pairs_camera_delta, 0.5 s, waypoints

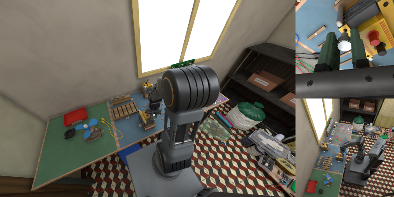R 41 116 700, 0 67 74, -100 -2 3, 20. Base. Camera 763, 0 -67 -75

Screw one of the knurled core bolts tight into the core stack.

position x=+0 y=+7 z=+8 rotation rx=+0.1 ry=-0.4 rz=+0.4 grip=-4
